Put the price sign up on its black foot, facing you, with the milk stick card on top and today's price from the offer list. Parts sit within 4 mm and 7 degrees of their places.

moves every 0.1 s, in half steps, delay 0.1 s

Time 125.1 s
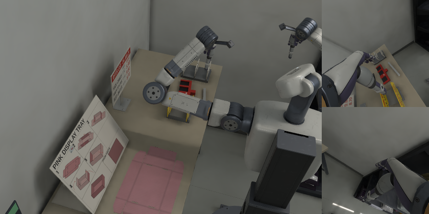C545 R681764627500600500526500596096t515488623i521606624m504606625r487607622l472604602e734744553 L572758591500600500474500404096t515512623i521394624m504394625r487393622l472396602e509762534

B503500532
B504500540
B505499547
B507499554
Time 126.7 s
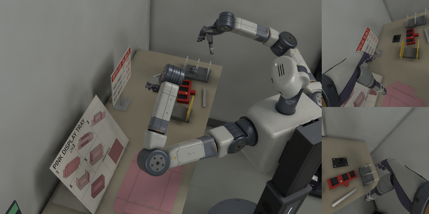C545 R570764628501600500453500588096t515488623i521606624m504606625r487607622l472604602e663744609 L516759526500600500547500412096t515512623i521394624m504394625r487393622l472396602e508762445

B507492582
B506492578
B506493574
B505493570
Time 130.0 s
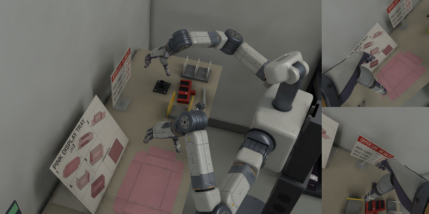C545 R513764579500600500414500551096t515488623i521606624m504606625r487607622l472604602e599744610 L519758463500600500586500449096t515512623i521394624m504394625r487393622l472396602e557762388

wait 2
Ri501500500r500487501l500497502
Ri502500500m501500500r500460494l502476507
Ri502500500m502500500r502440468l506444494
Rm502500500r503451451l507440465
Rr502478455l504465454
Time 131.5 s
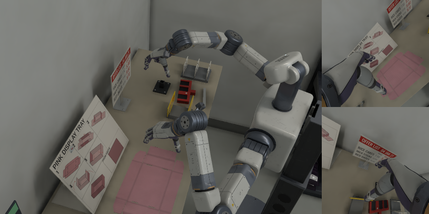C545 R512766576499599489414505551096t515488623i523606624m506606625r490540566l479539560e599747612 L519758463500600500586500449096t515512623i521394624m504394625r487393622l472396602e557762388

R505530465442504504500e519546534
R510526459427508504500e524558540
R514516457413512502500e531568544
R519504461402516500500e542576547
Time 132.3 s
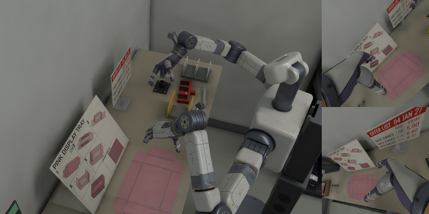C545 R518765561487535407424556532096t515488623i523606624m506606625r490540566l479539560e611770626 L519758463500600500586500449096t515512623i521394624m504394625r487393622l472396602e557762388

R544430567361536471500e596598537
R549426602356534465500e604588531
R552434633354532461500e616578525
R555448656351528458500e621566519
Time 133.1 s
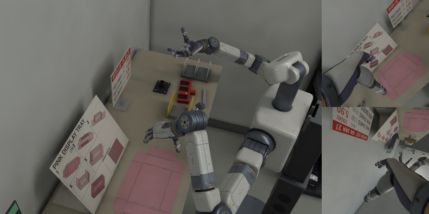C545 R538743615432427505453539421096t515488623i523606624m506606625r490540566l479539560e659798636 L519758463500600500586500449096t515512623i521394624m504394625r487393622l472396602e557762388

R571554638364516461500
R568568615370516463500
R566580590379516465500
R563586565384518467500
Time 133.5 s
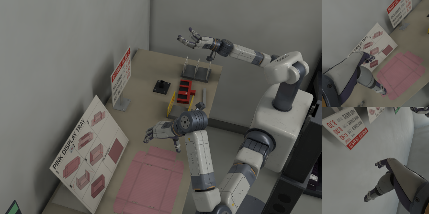C545 R549754639422470555447484417096t515488623i523606624m506606625r490540566l479539560e675797635 L519758463500600500586500449096t515512623i521394624m504394625r487393622l472396602e557762388

R560588541394520468500
R558588521402520469500
R553584505413520470500
R550580492423522471500e543450494
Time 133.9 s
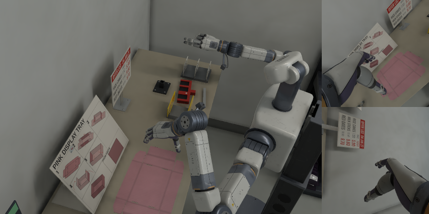C545 R562776646432536563429446454096t515488623i523606624m506606625r490540566l479539560e693786633 L519758463500600500586500449096t515512623i521394624m504394625r487393622l472396602e557762388

R544570484435520472500e529456496
R541562479443518474500
R533552478455516479500
R529542480466514482500
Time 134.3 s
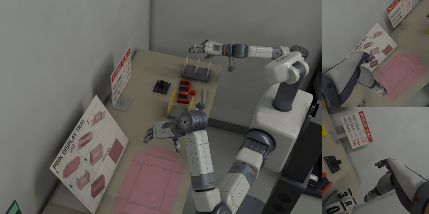C545 R571790642448569550416447486096t515488623i523606624m506606625r490540566l479539560e698777632 L519758463500600500586500449096t515512623i521394624m504394625r487393622l472396602e557762388

R522530482475512487500
R514518489483508489500
R508510494e500496500
Re500496500
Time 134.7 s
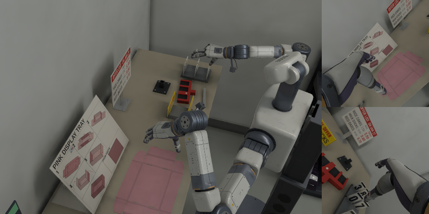C545 R574794640456579543412453497096t515488623i523606624m506606625r490540566l479539560e699774632 L519758463500600500586500449096t515512623i521394624m504394625r487393622l472396602e557762388

hold
hold
hold
R503510497493500496500t500506501i500491501m500493500
R505522491486500491500t500512501i500485501m500488500
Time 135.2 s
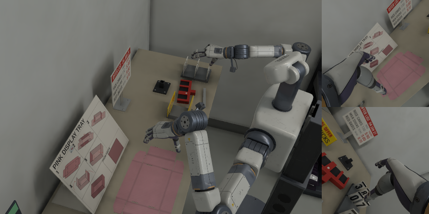C545 R575795639456579543412453497096t515488623i523606624m506606625r490540566l479539560e699774632 L519759463500600500586500449096t515512623i521394624m504394625r487393622l472396602e557762388

R507536485477498484500t500513501i500487500m500488500
R508546478471498479500t500513500i501489500m500488500
R509552474467498478500t500512500i501488500m500488500
R510556472465498476500t500513500i500488500m500488500
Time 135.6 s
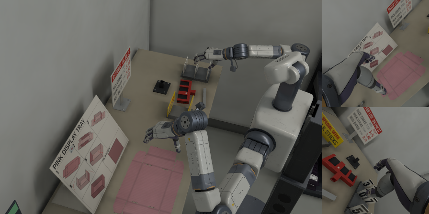C545 R576802636465589529407463503069t515505624i524587625m506590625r490540566l479539560e696779633 L519758463500600500586500449096t515512623i521394624m504394625r487393622l472396602e557762388

R512556473466498475500t500512500i500488500m500488500
R512556473466498475500t500511500i500488500m500488500
R510556475466498475500t500509500i500489500m500488500
R509558474465498476500t500509500i500495500m500493500
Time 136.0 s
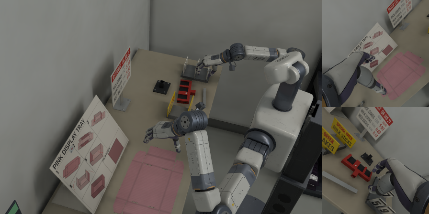C545 R579814630480598507402480509038t515519624i524571625m506574625r490540566l479539560e693785633 L519758463500600500586500449096t515512623i521394624m504394625r487393622l472396602e557762388

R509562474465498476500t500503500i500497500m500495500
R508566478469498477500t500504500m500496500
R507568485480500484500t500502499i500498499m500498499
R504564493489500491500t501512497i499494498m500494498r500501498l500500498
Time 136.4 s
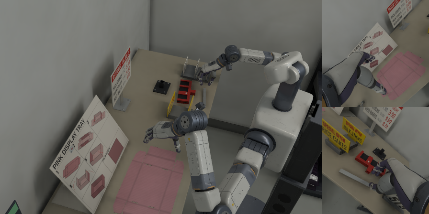C545 R581826624496599485401497510026t515525624i524566625m506566625r490540566l479539560e688793633 L519758463500600500586500449096t515512623i521394624m504394625r487393622l472396602e557762388

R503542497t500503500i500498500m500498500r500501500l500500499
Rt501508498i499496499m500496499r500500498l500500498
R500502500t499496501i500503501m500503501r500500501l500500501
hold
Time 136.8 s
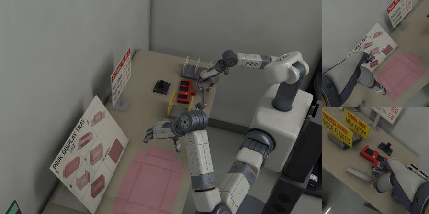C545 R582833623498598482401500510016t516532623i523562624m506563624r490540565l478539558e689794632 L519758463500600500586500449096t515512623i521394624m504394625r487393622l472396602e557762388

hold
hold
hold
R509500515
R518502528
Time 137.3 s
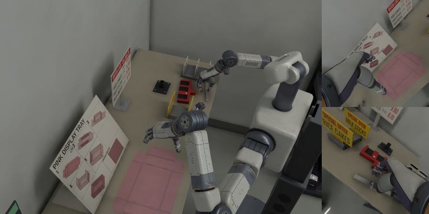C545 R582833623498598483401500510022t515528624i523565625m506566625r490540566l478539560e689794632 L519758463500600500586500449096t515512623i521394624m504394625r487393622l472396602e557762388

R525502536
R522500533
R515500523
R507500511
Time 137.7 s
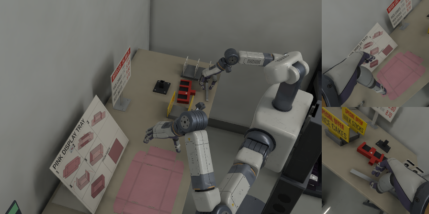C545 R586833630498598483401499510022t515528624i523565625m506566625r490540566l478539560e693788632 L519758463500600500586500449096t515512623i521394624m504394625r487393622l472396602e557762388

hold
hold
hold
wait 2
R500508500
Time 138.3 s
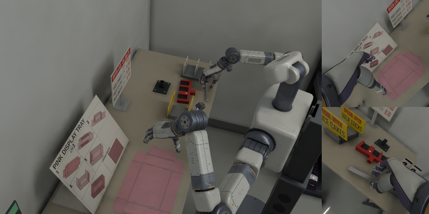C545 R586833630498598483401500510022t515528624i523565625m506566625r490540566l478539560e693788632 L519758463500600500586500449096t515512623i521394624m504394625r487393622l472396602e557762388

R500514500
R500522500498500499500
R500522500t500504500i500496500m500495500
R500520500
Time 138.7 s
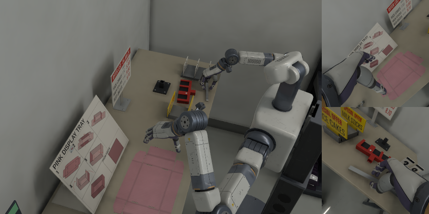C545 R586837630498598482401500510021t515529624i523564625m506565625r490540566l478539560e693790632 L519758463500600500586500449096t515512623i521394624m504394625r487393622l472396602e557762388

R500512500t500504500i500495500m500495500
R500506500t500503500i500495500m500495500
Rt500503500i500495500m500495500
Rt500498500i500499500m500495500
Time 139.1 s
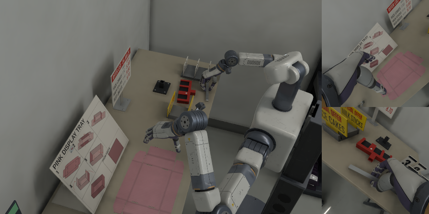C545 R586838630498598482401500510012t515532624i524559626m506559625r490540566l478539560e693790632 L519758463500600500586500449096t515512623i521394624m504394625r487393622l472396602e557762388

Rt501505499i500498499m500498499
Rt501513496i499495498m500497498r500500497l501500497
Rt502519494i499493497m500495497
Rt501517494r500500497
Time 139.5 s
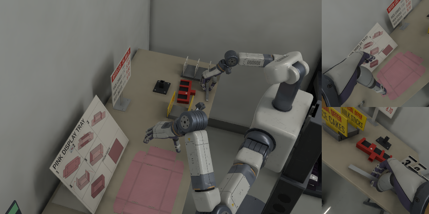C545 R586838630498598482401500510010t515534624i524558625m506558625r490540563l479539557e693790632 L519758463500600500586500449096t515512623i521394624m504394625r487393622l472396602e557762388

R500490500t501516495i498491497m499493497r500500497l501501498
R500468500l501501498
R493440499505496504500r500500497l500500498
R481422498514492509500r500500497l500500498
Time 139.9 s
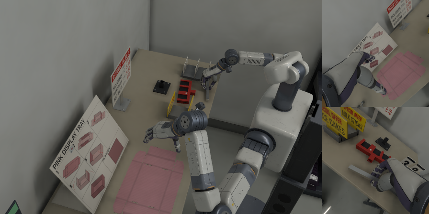C545 R586833631498599483400500509009t515534624i523558625m506558625r490540560l479540555e693788632 L519758463500600500586500449096t515512623i521394624m504394625r487393622l472396602e557762388

R470426499520486514500
R460446498524480517500r500501497l500501498
R457466499527478517500
R457472499530478520500
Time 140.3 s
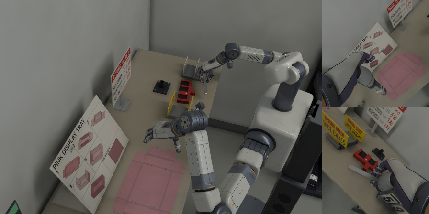C545 R579821631489599498401489497009t515534624i523558625m506558625r490541557l479541552e689791633 L519758463500600500586500449096t515512623i521394624m504394625r487393622l472396602e557762388

R457472499530478520500r499501499l500501499
R457474499528478520500
R457474499528478520500
R456476500529478521500r500501499
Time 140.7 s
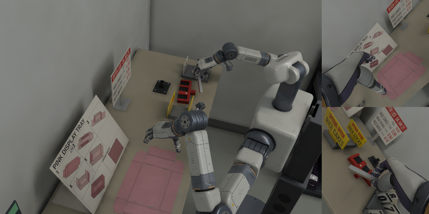C545 R570816631475596514405478479009t515534624i523558625m506558625r490542556l478542551e684795634 L519758463500600500586500449096t515512623i521394624m504394625r487393622l472396602e557762388

R457476499530476520500
R459474500530478520500
R459476500529478518500
R459476500528478520500
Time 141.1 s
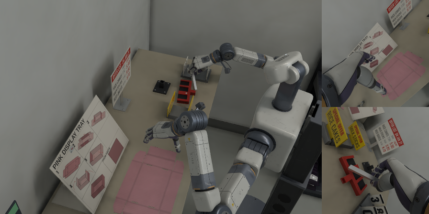C545 R562811632462588527411473462009t515534624i523558625m506558625r490542556l478542551e680798634 L519758463500600500586500449096t515512623i521394624m504394625r487393622l472396602e557762388

R457480499528478520500
R458482501529478521500
R458484501530476520500
R458486501529478518500
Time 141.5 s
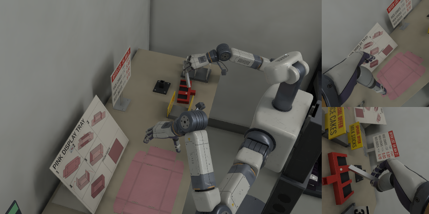C545 R552807632444574537424471442009t515534624i523558625m506558625r490542556l478542551e674802633 L519758463500600500586500449096t515512623i521394624m504394625r487393622l472396602e557762388

R458488501529478518500
R458492501528478520500
R458494501529476521500
R456496503529478521500
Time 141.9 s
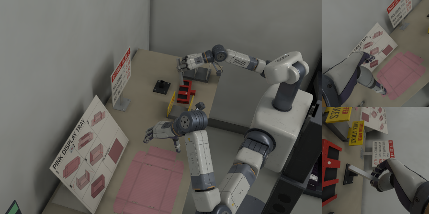C545 R543804632429559540437475426009t515534624i523558625m506558625r490542556l478542551e669805633 L519758463500600500586500449096t515512623i521394624m504394625r487393622l472396602e557762388

R458498504530478520500
R458498504530478520500
R458496504530478520500
R456496503530476520500
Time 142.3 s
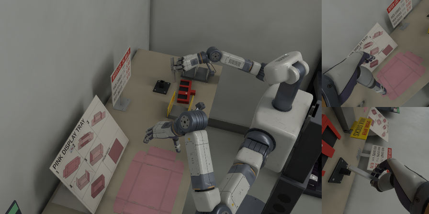C545 R536803633418543539450482415009t515534624i523558625m506558625r490542556l478542551e664807632 L519758463500600500586500449096t515512623i521394624m504394625r487393622l472396602e557762388

R456496503530476520500
R456498503529478518500
R463508504526482516500
R472522503520486514500
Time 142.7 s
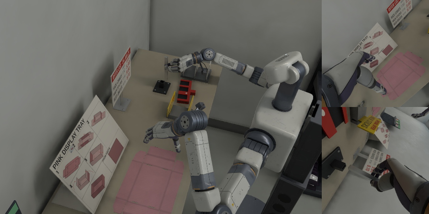C545 R526802634408523532466496406009t515534624i523558625m506558625r490542556l478542551e653813628 L519759463500600500586500449096t515512623i521394624m504394625r487393622l472396602e557762388

R483528502512490510500
R492520501
hold
hold
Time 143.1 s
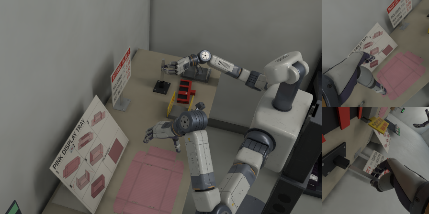C545 R523806634406518529471499404009t515534624i523558625m506558625r490542556l478542551e651817625 L519758463500600500586500449096t515512623i521394624m504394625r487393622l472396602e557762388

R500500500501500498500
hold
hold
hold
R501500498500498500500
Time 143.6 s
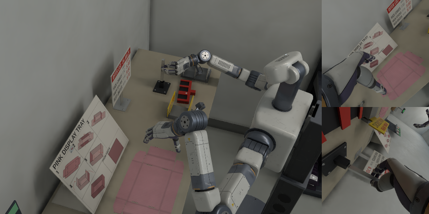C545 R523806634406518529471500404009t515534624i523558625m506558625r490542556l478542551e650817626 L519758463500600500586500449096t515512623i521394624m504394625r487393622l472396602e557762388

R503502497
R501504496
R500508497
R500510500
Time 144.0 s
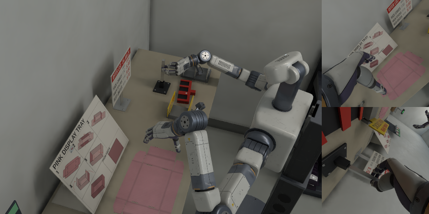C545 R524806633406518528472500404009t515534624i523558625m506558625r490542556l478542551e651817625 L519758463500600500586500449096t515512623i521394624m504394625r487393622l472396602e557762388

R500512500
R500512500
R500512500
hold
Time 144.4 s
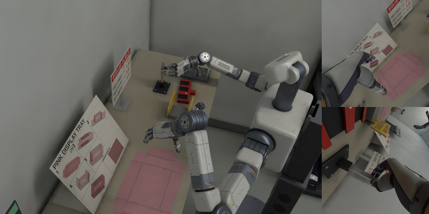C545 R524809633406518528472500404009t515534624i523558625m506558625r490542556l478542551e651818625 L519758463500600500586500449096t515512623i521394624m504394625r487393622l472396602e557762388

hold
hold
R500514500
R500528500
R500540500
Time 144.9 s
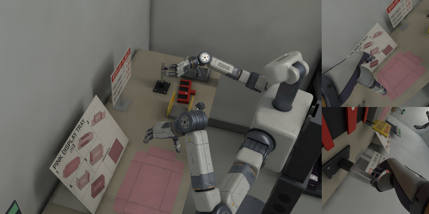C545 R524811633406518528472500404009t515534624i523558625m506558625r490542556l478542551e651820624 L519758463500600500586500449096t515512623i521394624m504394625r487393622l472396602e557762388

R500536500t501512496i499494498m500495498
R500526500t500504499i500498499m500498499
R500512500t500499500i500501500m500501500
R500502500t500497500i500503500m500503500
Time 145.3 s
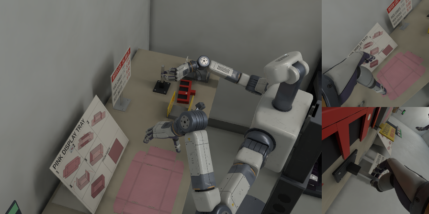C545 R524817633406518528472500404011t515533624i523559625m506559625r490542556l478542551e651822622 L519758463500600500586500449096t515512623i521394624m504394625r487393622l472396602e557762388

Rt500495500i500505500m500505500
Rt500495500i500506500m500506500r500500503l501498502
Rt500497500r500499503l501498503
Rr500498507l500498506
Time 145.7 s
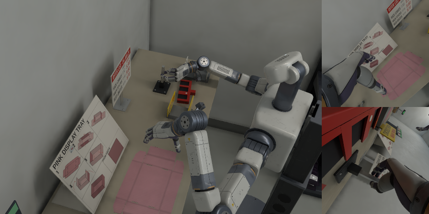C545 R524817633406518528472500404020t514529624i523564625m506564625r490542556l478541552e651822622 L519758463500600500586500449096t515512623i521394624m504394625r487393622l472396602e557762388

Rt501500500r500500504
Rr500500503
Rr500500502l501500502
Rr500500502
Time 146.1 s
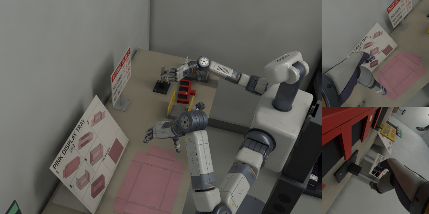C545 R524817633406518528472500404023t515528624i523566625m506566625r490541563l478539558e651822622 L519758463500600500586500449096t515512623i521394624m504394625r487393622l472396602e557762388

Rr500500502l501500502
Rl500500501
Rr500499501
R503500500r500499501
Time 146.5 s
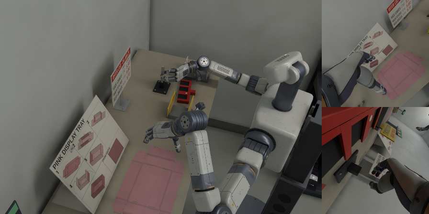C545 R524817633406518528472500404023t515528624i523566625m506566625r490541565l479539560e651822622 L519758463500600500586500449096t515512623i521394624m504394625r487393622l472396602e557762388

R521498494501498498500
R541496487500498497500t500494500i500506500m501506500
R554492485497498487500
R554492485495498475500m500505500e549456535
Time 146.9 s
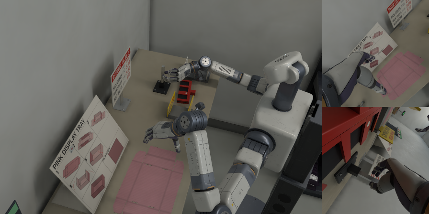C545 R527817632406519527472501404026t515526624i523567625m506567625r490540566l479539560e655822622 L518759463500600500586500449096t515512623i521394624m504394625r487393622l472396602e557762388

R543494489492498465500e531442541
R530498491490498461500e511444537
R524498493489498460500
R524498496492496460500
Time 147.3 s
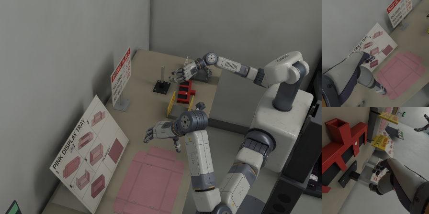C545 R536816630411538525474502404035t515522624i523572625m506572625r490540566l479539560e662813629 L519758463500600500586500449096t515512623i521394624m504394625r487393622l472396602e557762388

R524498496492496460500
R524498496492498460500
R522496495490498461500
R524498496490498461500
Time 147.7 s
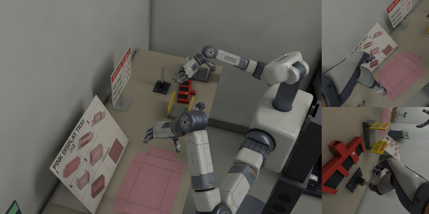C545 R542817628426565520476503403035t515522624i523572625m506572625r490540566l479539560e657803634 L519758463500600500586500449096t515512623i521394624m504394625r487393622l472396602e557762388

R524500496490496461500
R525500495492496460500
R525502495492498460500
R526504493490498458500
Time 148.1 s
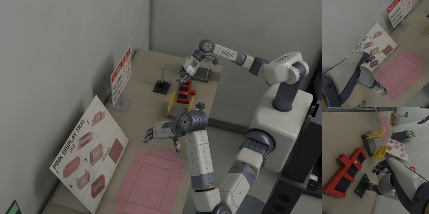C545 R548818627446583514479503402035t515522624i523572625m506572625r490540566l479539560e651798635 L519758463500600500586500449096t515512623i521394624m504394625r487393622l472396602e557762388

R528506492490498461500
R529506493490498461500
R532508493492498460500
R532508493492496460500
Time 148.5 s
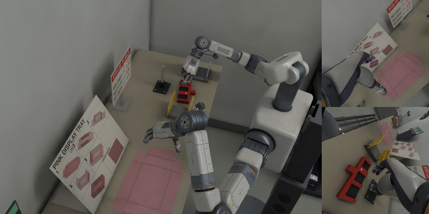C545 R553819626466594509481502402035t515522624i523572625m506572625r490540566l479539560e647796636 L519758463500600500586500449096t515512623i521394624m504394625r487393622l472396602e557762388

R532510493492496460500
R532512493492498460500
R532518490490498461500
R530526491491498464500e480494496
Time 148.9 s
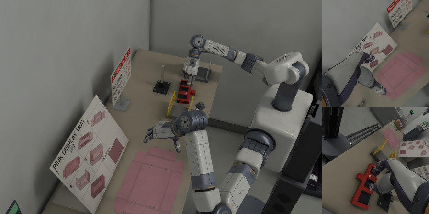C545 R561821624495600502483501401035t515522624i523572625m506572625r490540566l479539560e640794635 L519759463500600500586500449096t515512623i521394624m504394625r487393622l472396602e557762388

R524542493493498474500
R514550499497500485500
R507540498499500492500
R501520498500500497500
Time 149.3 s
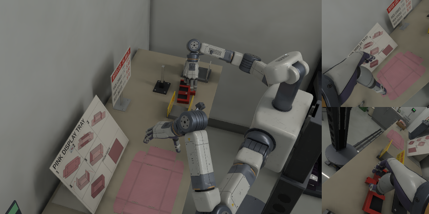C545 R566829623511599498484500401035t515522624i523572625m506572625r490540566l479539560e638795634 L519759463500600500586500449096t515512623i521394624m504394625r487393622l472396602e557762388

hold
hold
hold
hold
hold
